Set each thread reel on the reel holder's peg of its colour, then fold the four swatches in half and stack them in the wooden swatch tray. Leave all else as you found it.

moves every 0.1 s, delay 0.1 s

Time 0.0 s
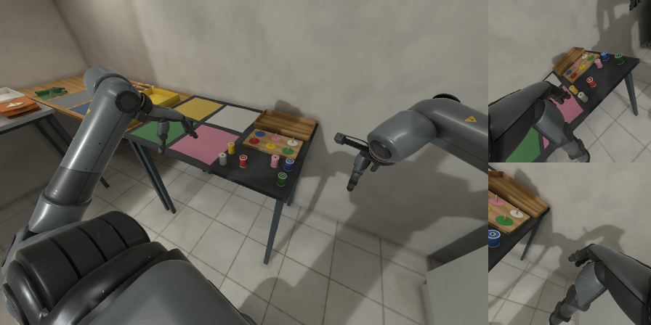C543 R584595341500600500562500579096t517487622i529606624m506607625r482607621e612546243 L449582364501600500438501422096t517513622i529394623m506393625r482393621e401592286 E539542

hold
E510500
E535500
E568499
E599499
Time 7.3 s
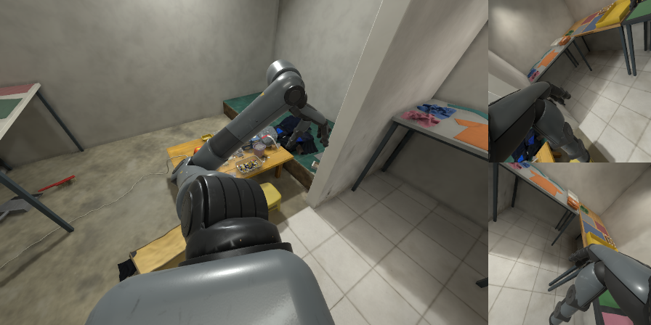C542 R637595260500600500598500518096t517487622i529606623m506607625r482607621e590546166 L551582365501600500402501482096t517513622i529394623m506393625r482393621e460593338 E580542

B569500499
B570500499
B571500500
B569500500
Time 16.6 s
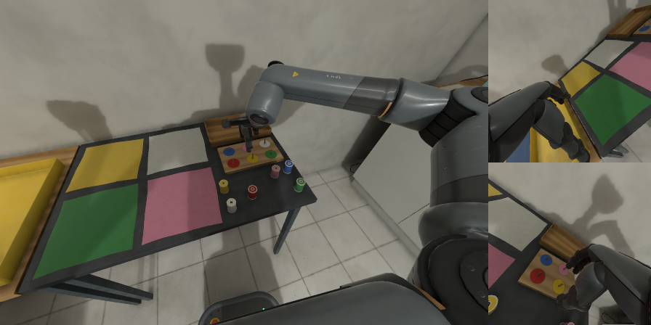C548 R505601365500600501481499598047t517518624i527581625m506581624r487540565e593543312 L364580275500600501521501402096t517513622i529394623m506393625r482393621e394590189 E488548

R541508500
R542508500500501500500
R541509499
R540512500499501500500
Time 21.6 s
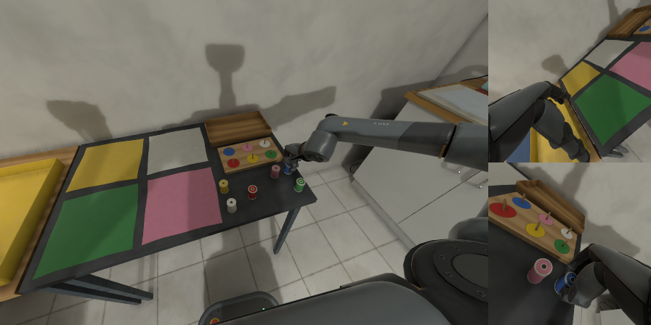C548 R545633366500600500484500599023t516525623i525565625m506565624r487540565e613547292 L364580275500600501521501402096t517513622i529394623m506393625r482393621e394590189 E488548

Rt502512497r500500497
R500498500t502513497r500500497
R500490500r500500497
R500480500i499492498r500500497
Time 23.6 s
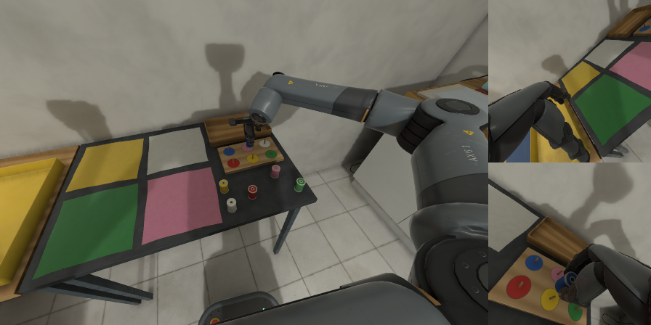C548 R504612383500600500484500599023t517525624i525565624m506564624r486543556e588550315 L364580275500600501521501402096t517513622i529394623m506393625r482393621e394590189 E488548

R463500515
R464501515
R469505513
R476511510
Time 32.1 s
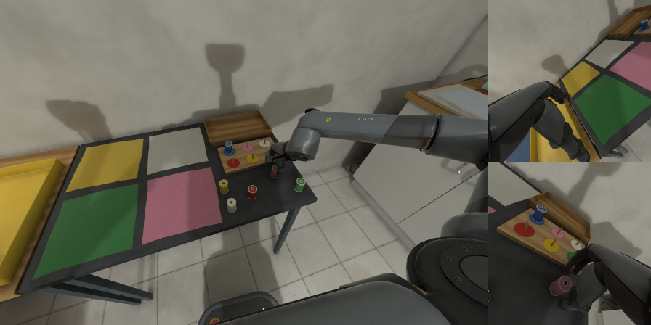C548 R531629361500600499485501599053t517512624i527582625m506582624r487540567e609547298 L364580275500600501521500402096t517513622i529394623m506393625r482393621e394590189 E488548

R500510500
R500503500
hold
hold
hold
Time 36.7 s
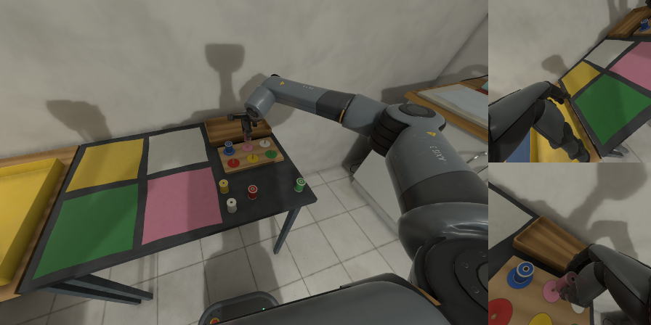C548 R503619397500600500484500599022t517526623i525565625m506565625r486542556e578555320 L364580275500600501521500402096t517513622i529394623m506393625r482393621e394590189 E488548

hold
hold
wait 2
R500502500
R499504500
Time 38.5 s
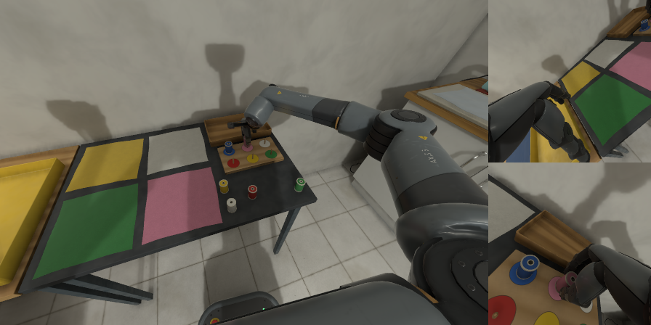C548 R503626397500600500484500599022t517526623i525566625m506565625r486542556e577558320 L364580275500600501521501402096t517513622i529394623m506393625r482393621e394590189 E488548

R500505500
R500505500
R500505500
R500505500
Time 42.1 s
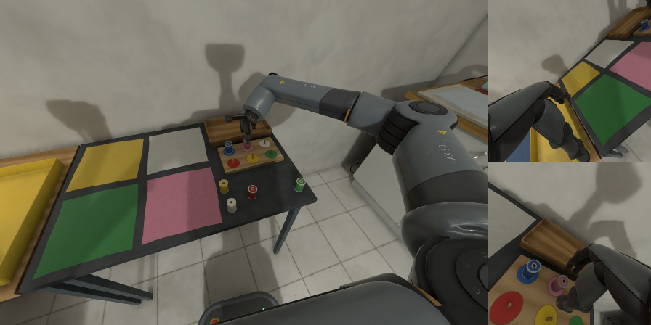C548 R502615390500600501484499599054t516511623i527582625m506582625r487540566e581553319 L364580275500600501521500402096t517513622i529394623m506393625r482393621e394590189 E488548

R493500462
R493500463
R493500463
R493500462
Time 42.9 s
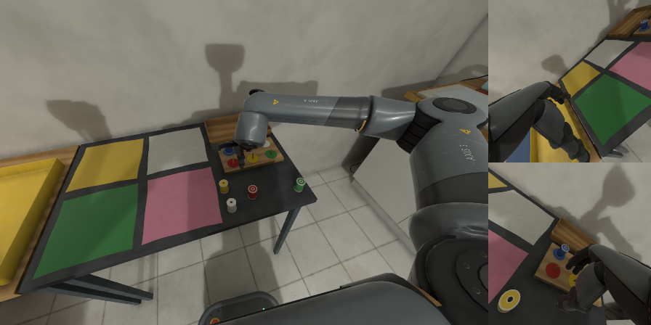C548 R496615357500600501484499599054t516511623i527582625m506582625r487540566e587550316 L364580275500600501521500402096t517513622i529394623m506393625r482393621e394590189 E488548

R493500463
R493500463
R493500462
R493500463
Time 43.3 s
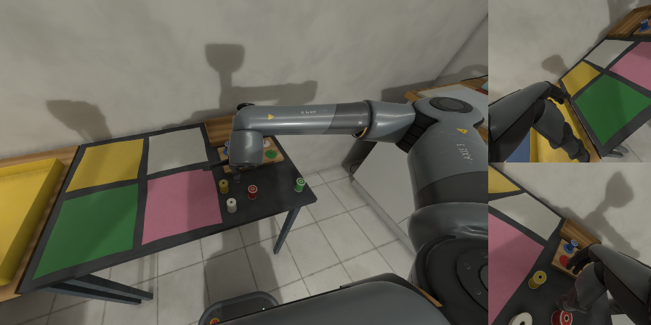C548 R493614341500600501484499599054t516511623i527582625m506582625r487540566e586550316 L364580275500600501521500402096t517513622i529394623m506393625r482393621e394590189 E488548

R493501464
R493504466
R495513475
R497523485
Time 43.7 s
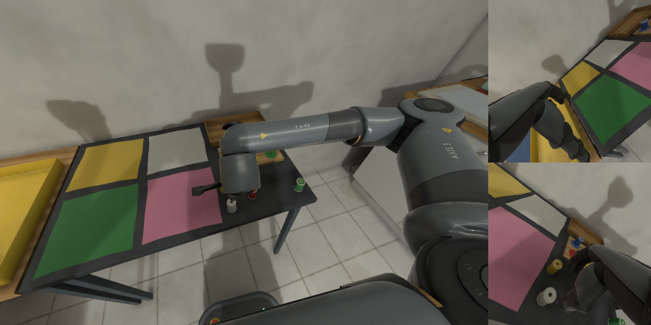C548 R490616326500600501484499599054t516511623i527582625m506582625r487540566e582551318 L364580275500600501521501402096t517513622i529394623m506393625r482393621e394590189 E488548

R499532493
R500535498
R501530500
R500521500
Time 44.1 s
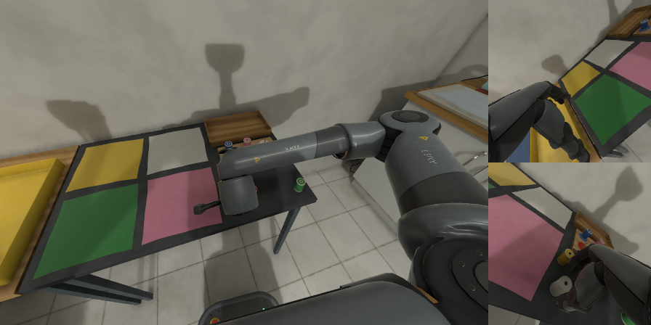C548 R490629323500600500484500599054t516511623i527582625m506582625r487540566e579558319 L364580275500600501521500402096t517513622i529394623m506393625r482393621e394590189 E488548

R500511500
hold
hold
hold
hold
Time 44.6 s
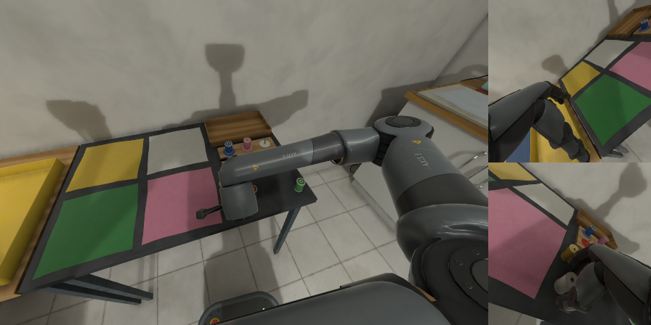C548 R490633323500600500484500599054t516511623i527582625m506582625r487540566e578561319 L364580275500600501521501402096t517513622i529394623m506393625r482393621e394590189 E488548

R500500499t501505500i500495500m500495500
hold
Rt500505500i500495500m500495500
Rt500504500i500495500m500495500
Rt500504500i500495500m500495500
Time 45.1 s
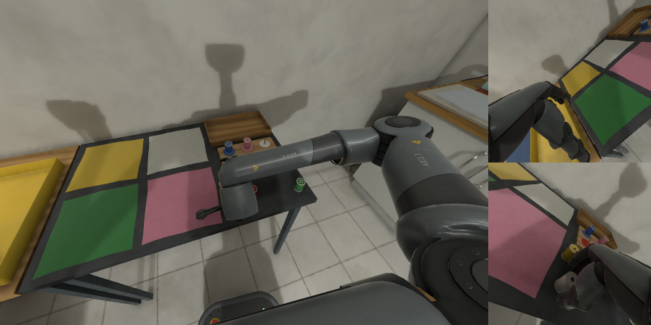C548 R490633323500600500484500599044t517516623i526576625m506577625r487540566e578561319 L364580275500600501521501402096t517513622i529394623m506393625r482393621e394590189 E488548

Rt500504500i500495500m500495500
Rt500504500i500495500m500495500
Rt500504500i500495500m500495500
Rt500504500i500495500m500495500
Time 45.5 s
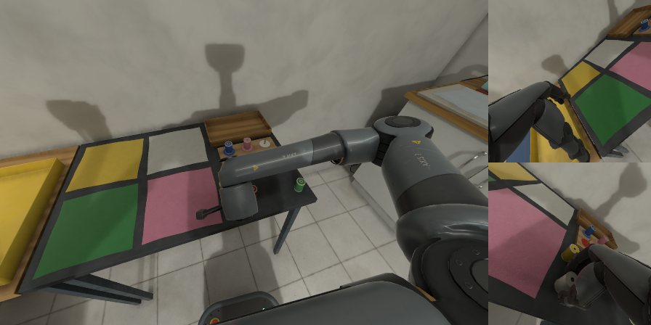C548 R490633323500600500484500599033t517521624i526570625m506570625r487540566e578561319 L364580275500600501521501402096t517513622i529394623m506393625r482393621e394590189 E488548

Rt500504500i500495500m500495500
Rt500504500i499495500m500495500
Rt500499500i500499500m500495500
Rt500504499i500498499m500499499
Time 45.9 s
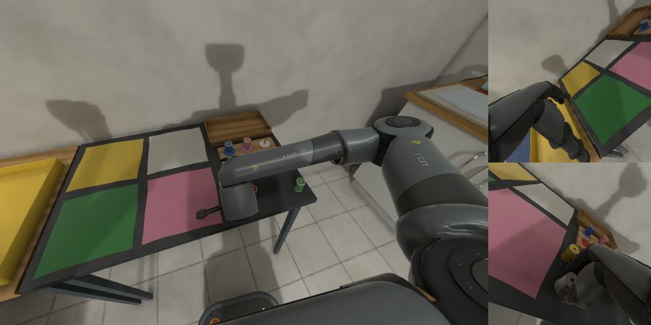C548 R490633323500600500484500599026t517523624i525565625m506565625r487540566e578561319 L364580275500600501521501402096t517513622i529394623m506393625r482393621e394590189 E488548

R500500500t501511498i500495498m500497498r500500498
Rt501517496i499493498m500495497r500500497
Rt502517496i499492498m500493497
Rr500500497
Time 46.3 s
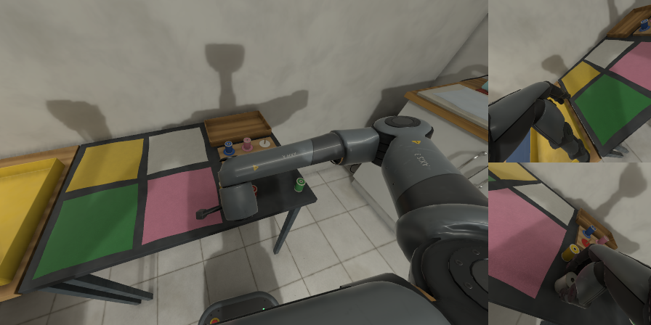C548 R490633323500600500484500599024t517525623i525565624m506565624r487540564e578561319 L364580275500600501521501402096t517513622i529394623m506393625r482393621e394590189 E488548

Ri499491498r500500497
R500498500
R500490500r500500497
R500481500
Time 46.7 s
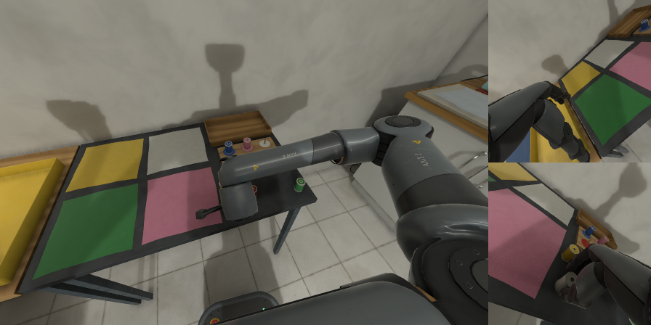C548 R490633323500600500484500599023t517525623i525565625m506565624r487540561e578561319 L364580275500600501521501402096t517513622i529394623m506393625r482393621e394590189 E488548

R500471500
R500465500r500501498
R501465502
R502469506
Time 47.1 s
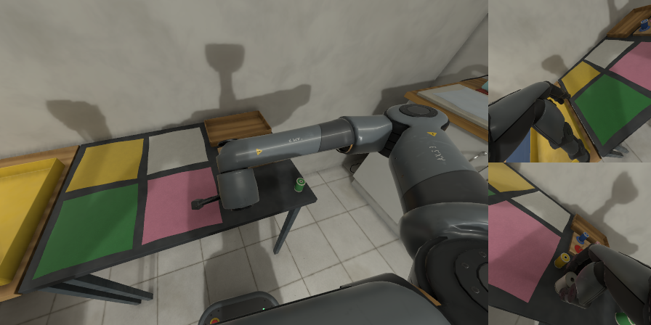C548 R490620323500600500484500599023t517525623i525565625m506565624r487541558e580555319 L364580275500600501521501402096t517513622i529394623m506393625r482393621e394590189 E488548

R506479516r500501499
R511490525499501500500
R514496531
R515499534
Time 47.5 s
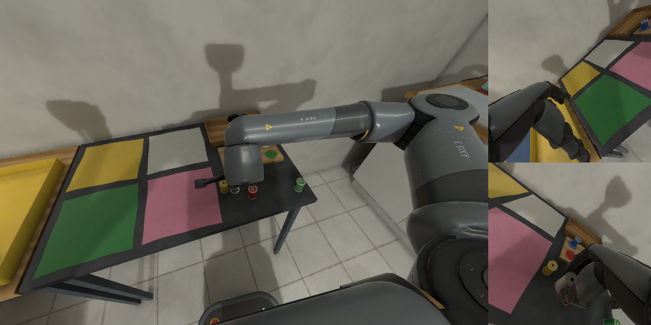C548 R493612331500600499485501599023t517525623i525565625m506565624r487542557e584549317 L364580275500600501521501402096t517513622i529394623m506393625r482393621e394590189 E488548

R515500535
R515500534
R515500534
R515500535
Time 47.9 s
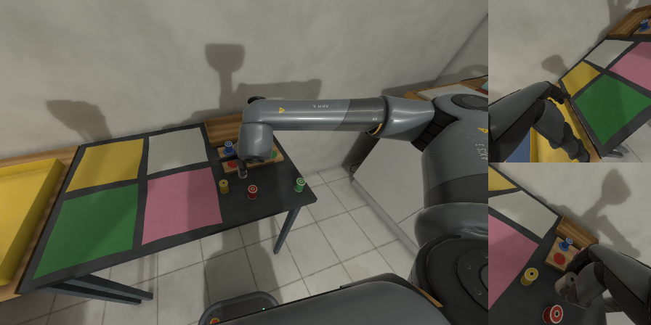C548 R500612346500600499485501599023t517525623i525565625m506565624r487542557e591547314 L364580275500600501521501402096t517513622i529394623m506393625r482393621e394590189 E488548

R515500535
R515500535
R515500534
R515500534
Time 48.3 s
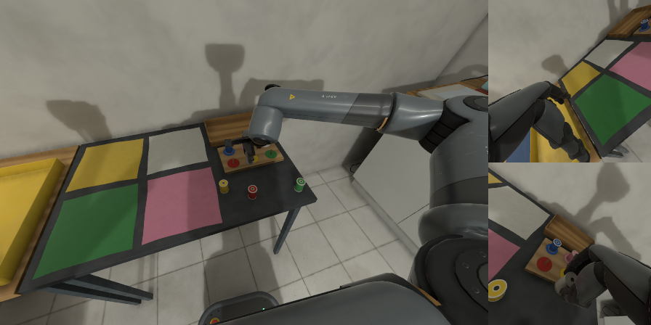C548 R506612362500600499485501599023t517525623i525565625m506565624r487542557e594547312 L364580275500600501521501402096t517513622i529394623m506393625r482393621e394590189 E488548

R515500534
R515500534
R514500534
R514500534
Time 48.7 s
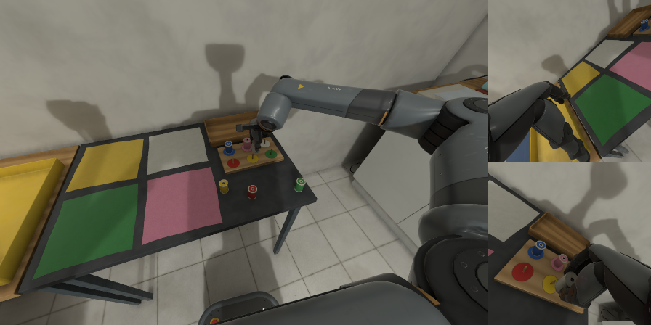C548 R512612377500600499485501599023t517525623i525565625m506565624r487542557e594547311 L364580275500600501521501402096t517513622i529394623m506393625r482393621e394590189 E488548

R515500534
R515500535
R515499534
R515500534
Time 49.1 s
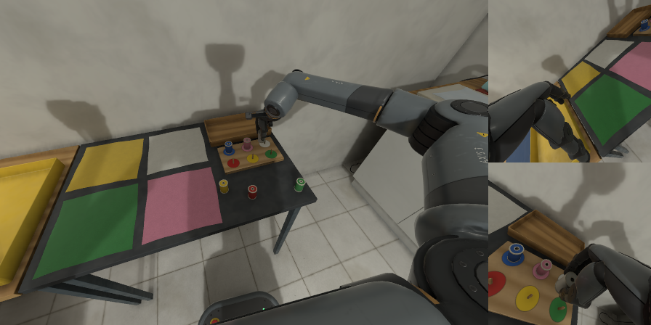C548 R518612392500600499485501599023t517525623i525565625m506565624r487542557e592549313 L364580275500600501521501402096t517513622i529394623m506393625r482393621e394590189 E488548

R512506529
R510512522
R505515512
R502516504
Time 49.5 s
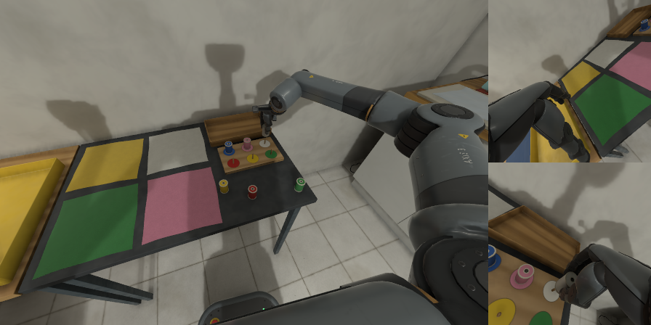C548 R523615403500600499485501599023t517525623i525565625m506565624r487542557e588552315 L364580275500600501521501402096t517513622i529394623m506393625r482393621e394590189 E488548

R501510501
R500503500
hold
hold
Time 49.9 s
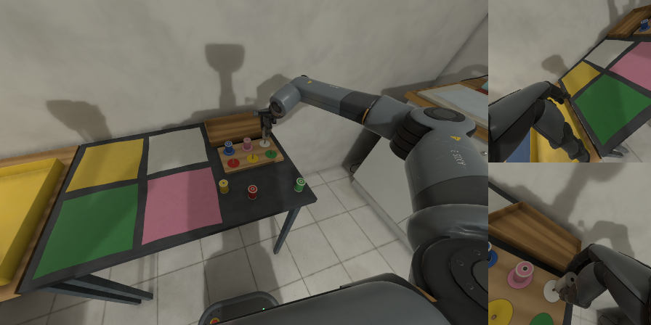C548 R523619404500600500485500599023t517525623i525565625m506565624r487542557e587554316 L364580275500600501521501402096t517513622i529394623m506393625r482393621e394590189 E488548

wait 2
R500501500
R500502500
R500504499
R500505500
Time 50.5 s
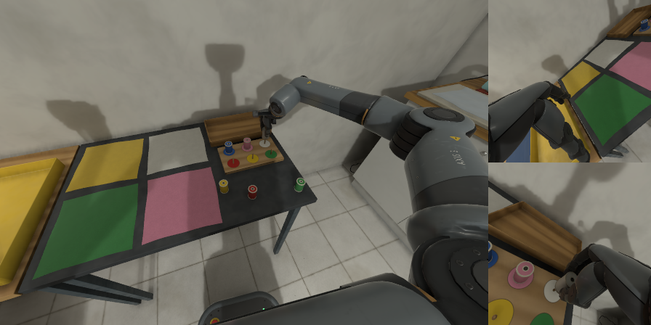C548 R523620404500600500485500599023t517525623i525565625m506565624r487542557e587554316 L364580275500600501521501402096t517513622i529394623m506393625r482393621e394590189 E488548

R500505500
R500505500
R500506500
R500506500
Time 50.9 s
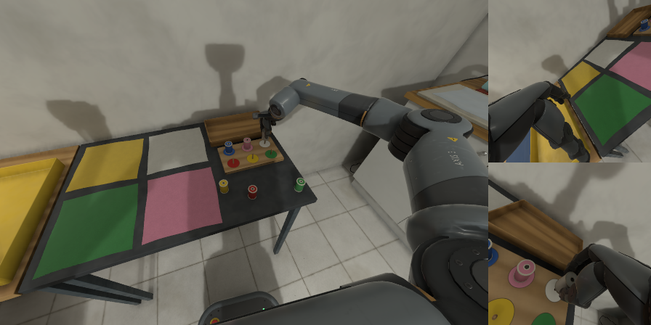C548 R523622404500600500485500599023t517525623i525565625m506565624r487542557e587555316 L364580275500600501521501402096t517513622i529394623m506393625r482393621e394590189 E488548

R501506500
R501505499
R500505499
R500505500
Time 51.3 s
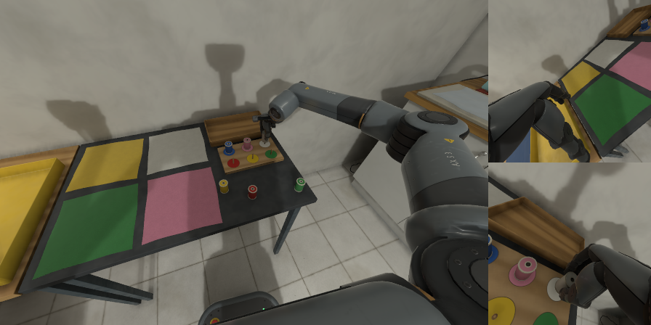C548 R523624403500600500485500599023t517525623i525565625m506565624r487542557e587556316 L364580275500600501521500402096t517513622i529394623m506393625r482393621e394590189 E488548

R500506500
R500505500
R500505500
R500505499
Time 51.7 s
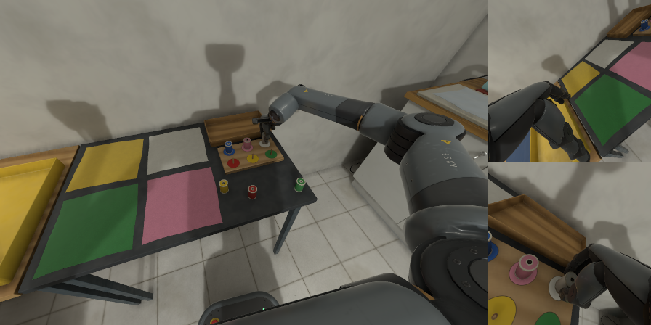C548 R523627404500600500485500599023t517525623i525565625m506565624r487542557e586557316 L364580275500600501521501402096t517513622i529394623m506393625r482393621e394590189 E488548

R500506499t501516496i499491497m500494498r500501499
R500506500
R500505500
hold
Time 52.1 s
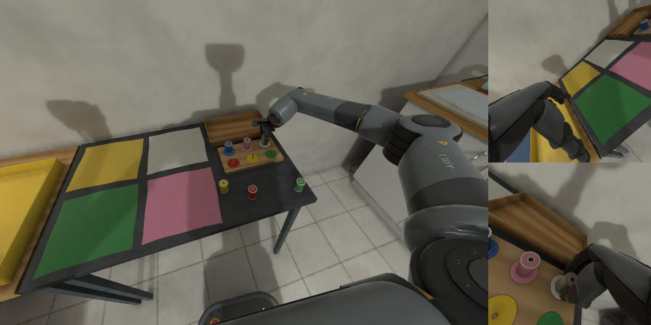C548 R523629404500600500485500599023t516525623i525565625m506565624r486543556e586558316 L364580275500600501521500402096t517513622i529394623m506393625r482393621e394590189 E488548

hold
Rt501508498i500496499m500497499
Rt500499500i500499500m500499500
Ri500501500m500501500
Rt500499500i500502500m500502500
Rt500498500i500502500m500502500
Rt500497500i500503500m500503500
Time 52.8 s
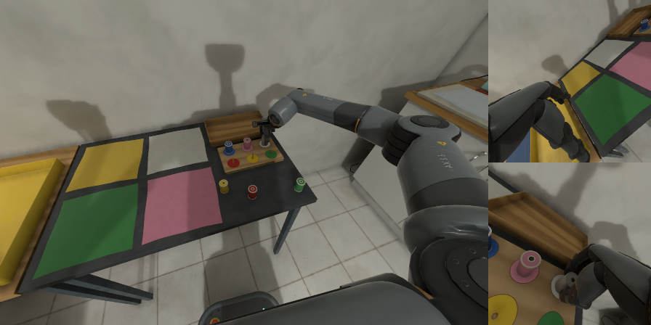C548 R523630404500600500485500599027t516523623i525567625m506567625r486543556e586559316 L364580275500600501521501402096t517513622i529394623m506393625r482393621e394590189 E488548

Rt501492500i501509500m500509500r500498504
Rt501488500i501514500m500514500r500497506
Rt501492500r500498507
Rr500499506
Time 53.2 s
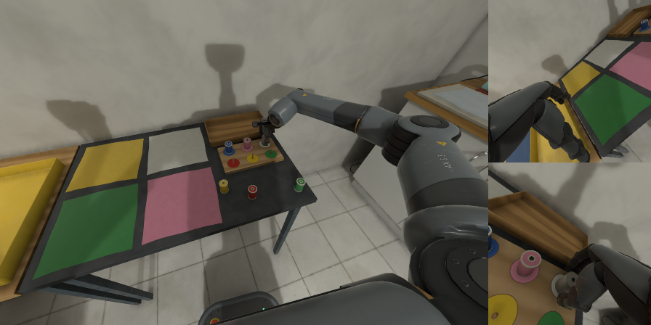C548 R523630404500600500485500599048t517513623i526578625m506578625r487540561e586559316 L364580275500600501521501402096t517513622i529394623m506393625r482393621e394590189 E488548

Rr500500504
Rr500500503
hold
hold
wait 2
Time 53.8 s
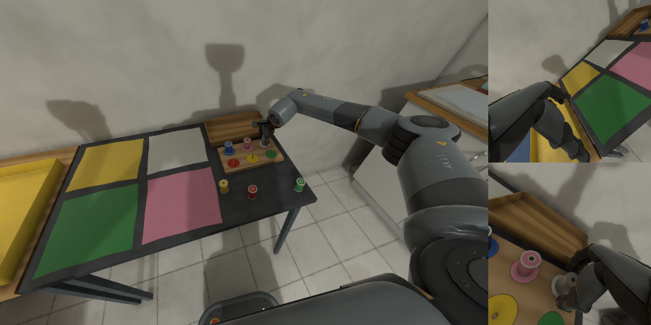C548 R523630404500600500485500599054t517511623i527581625m506582625r487540567e586559316 L364580275500600501521501402096t517513622i529394623m506393625r482393621e394590189 E488548

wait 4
R500490499
R500480499500499500500
R499471499
R497469497
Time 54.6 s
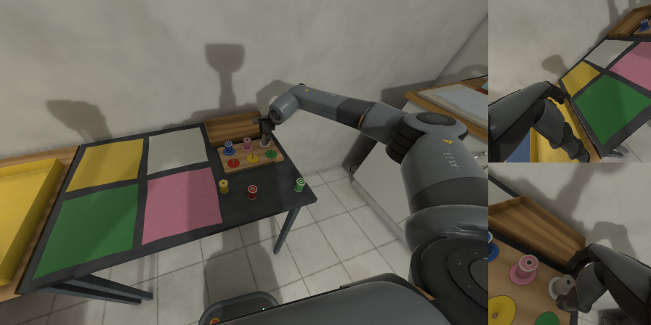C548 R523624403500600500484500599054t517511623i527582625m506582625r487540567e587557316 L364580275500600501521500402096t517513622i529394623m506393625r482393621e394590189 E488548

R492474490
R487485481500500500500
R483492475
R480498471
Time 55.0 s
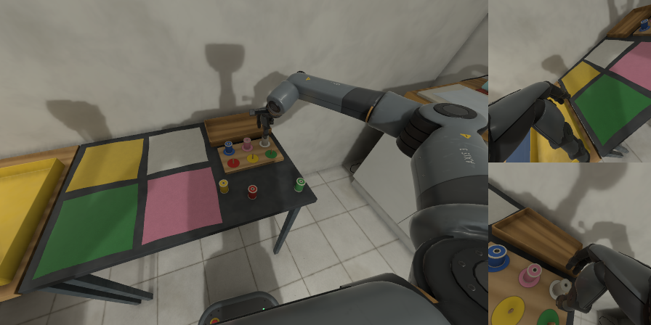C548 R519615398500600500484500599054t517511623i527582625m506582625r487540567e589552315 L364580275500600501521500402096t517513622i529394623m506393625r482393621e394590189 E488548

R479500469
R478500469
R478500469
R478500469
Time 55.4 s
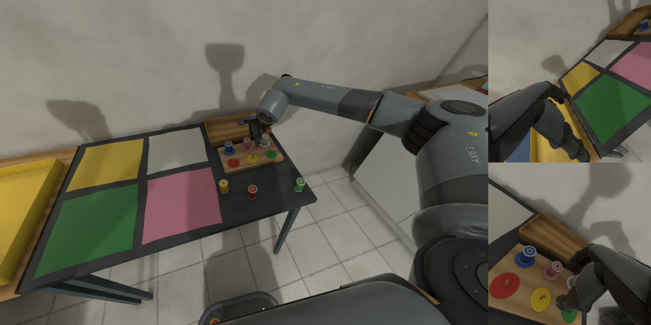C548 R510614384500600500484500599054t517511623i527582625m506582625r487540567e590550314 L364580275500600501521500402096t517513622i529394623m506393625r482393621e394590189 E488548

R478500469
R478500469
R478500469
R479500469
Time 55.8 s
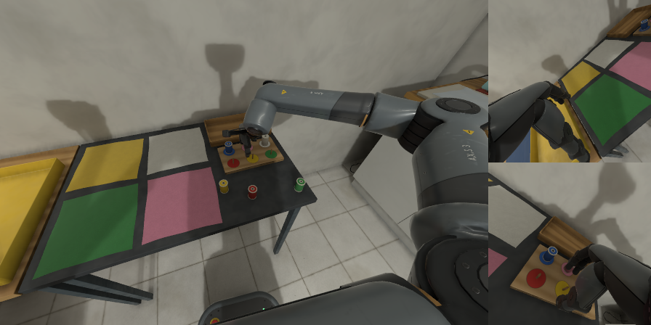C548 R501615371500600500484500599054t517511623i527582625m506582625r487540567e588550315 L364580275500600501521500402096t517513622i529394623m506393625r482393621e394590189 E488548

R479500469
R479500469
R478500469
R478500469
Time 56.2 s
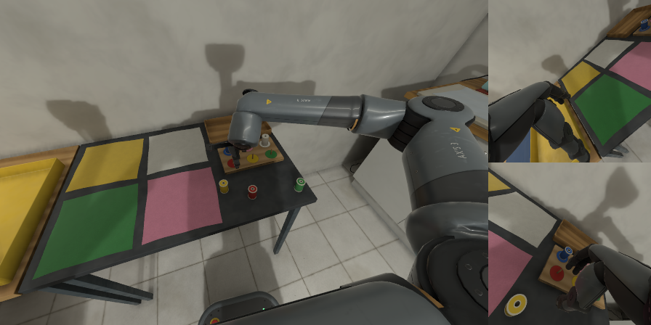C548 R492615357500600500484500599054t517511623i527582625m506582625r487540567e584550317 L364580275500600501521500402096t517513622i529394623m506393625r482393621e394590189 E488548

R479501470
R481504472
R486513480
R492523488500500500500
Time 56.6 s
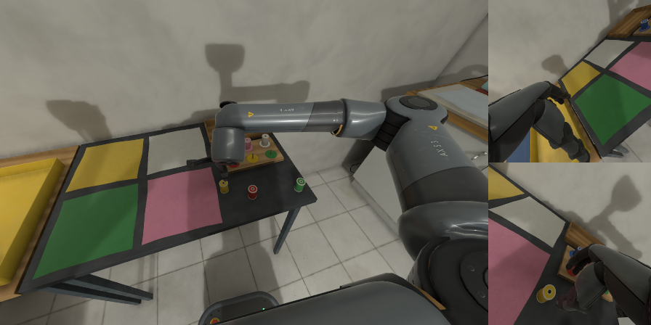C548 R483616345500600500484500599054t517511623i527582625m506582625r487540567e577551320 L364580275500600501521501402096t517513622i529394623m506393625r482393621e394590189 E488548

R497531495
R499535498
R500530500
R500521500
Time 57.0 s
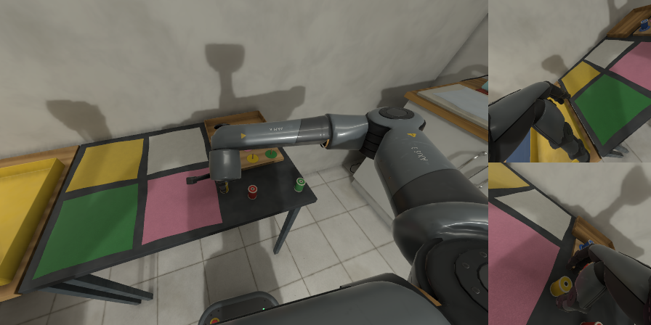C548 R482629342500600500484500599054t517511623i527582625m506582625r487540567e573557321 L364580275500600501521501402096t517513622i529394623m506393625r482393621e394590189 E488548

R501511500
hold
hold
hold
hold
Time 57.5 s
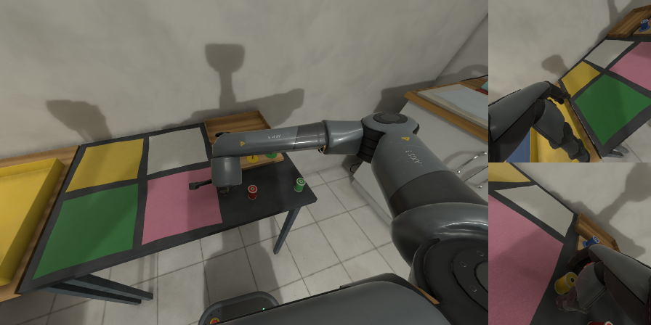C548 R482633343500600500484500599054t517511623i527582625m506582625r487540567e572560321 L364580275500600501521501402096t517513622i529394623m506393625r482393621e394590189 E488548

Rt500506500i500495500m500495500
R500500499
Ri500495500m500495500
Rt500504500i500495500m500495500
Rt500503500i500495500m500495500
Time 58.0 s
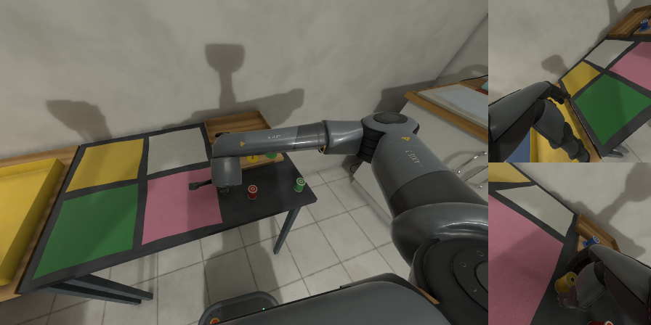C548 R482633342500600500484500599043t517517623i526576625m506576625r487540567e572560321 L364580275500600501521501402096t517513622i529394623m506393625r482393621e394590189 E488548

Rt500503500i500495500m500495500
Rt500504500i500495500m500495500
Rt500504500i500495500m500495500
Rt500504500i500495500m500495500
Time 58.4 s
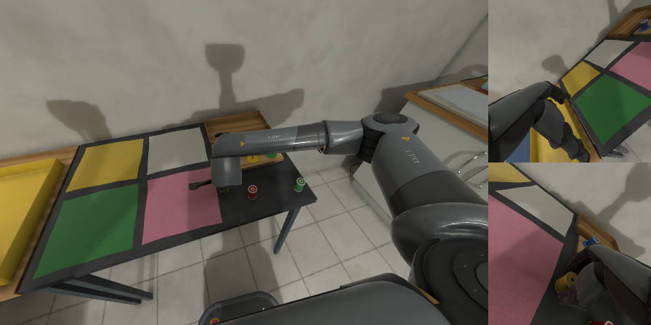C548 R482633342500600500484500599032t517521623i526570625m506570625r487540567e572560321 L364580275500600501521501402096t517513622i529394623m506393625r482393621e394590189 E488548

Rt500504500i499495500m500495500
Rt500504500i499495500m500495500
Rt500499500i500497500m500495500
Rt500504499i500498499m500499499
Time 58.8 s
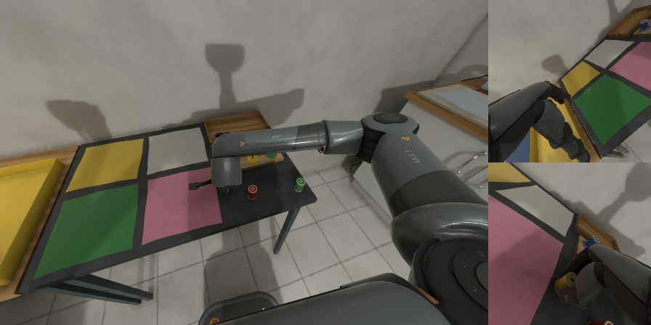C548 R482633342500600500484500599025t517523624i525565625m506565625r487540567e572560321 L364580275500600501521501402096t517513622i529394623m506393625r482393621e394590189 E488548

Rt501511498i500496499m500497498r500500498
Rt501518496i500494498m500495497r500500497
Ri499493498m500494497
Rt501516496i499491497m500492497r500500497
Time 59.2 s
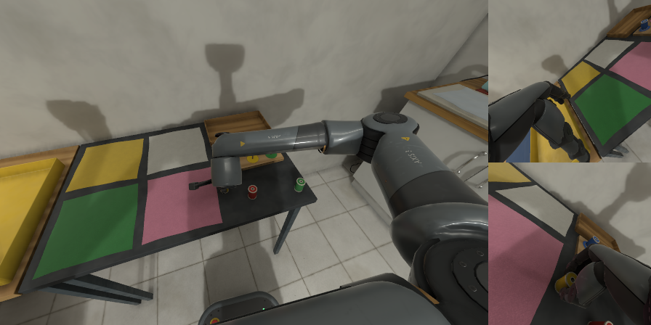C548 R482633342500600500484500599023t517525623i525565625m506565624r487540564e572560321 L364580275500600501521501402096t517513622i529394623m506393625r482393621e394590189 E488548

Rr500500497
Rr500500497
Rt502516496i499492498r500500497
hold
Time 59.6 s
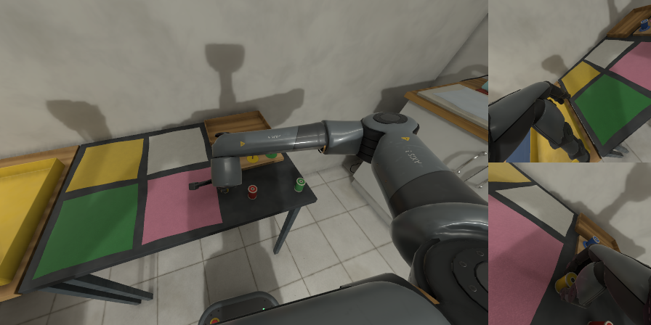C548 R482633342500600500484500599022t516525623i525564624m506564624r487540561e572560321 L364580275500600501521501402096t517513622i529394623m506393625r482393621e394590189 E488548

Rr500501497
hold
hold
Rr500501499
hold
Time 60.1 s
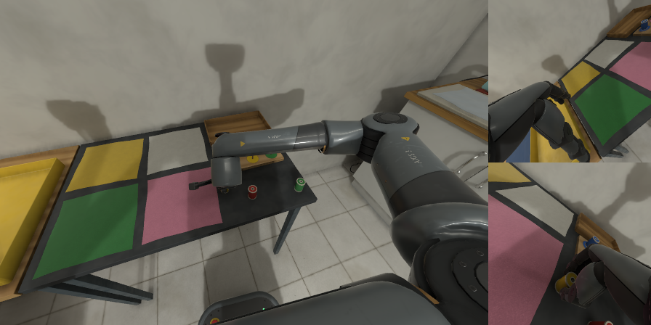C548 R482633342500600500484500599022t516525623i525564625m506564624r487542557e572560321 L364580275500600501521501402096t517513622i529394623m506393625r482393621e394590189 E488548

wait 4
R500490500
R500480500
R500470500
R501466500
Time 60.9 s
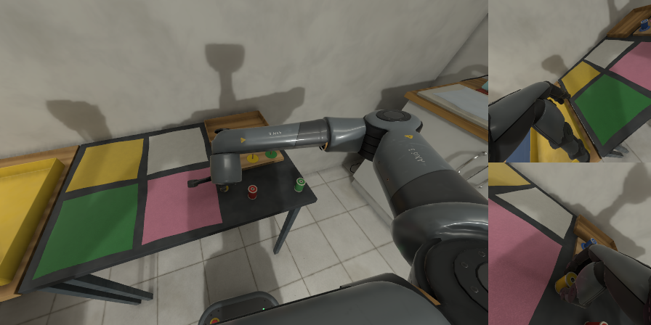C548 R482629342500600500484500599022t516525623i525564625m506564624r487542557e573558321 L364580275500600501521500402096t517513622i529394623m506393625r482393621e394590189 E488548

R501464502
R504469505
R510478514
R516489522
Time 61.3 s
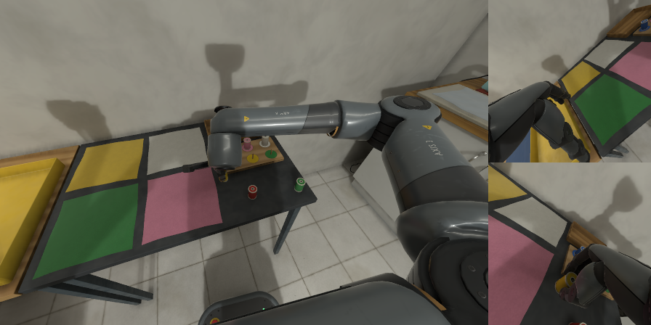C548 R482615343500600500484500599022t516525623i525564625m506564624r487542557e575551321 L364580275500600501521501402096t517513622i529394623m506393625r482393621e394590189 E488548

R520496527
R522499529
R523500531t503516496r500501499
R523500531
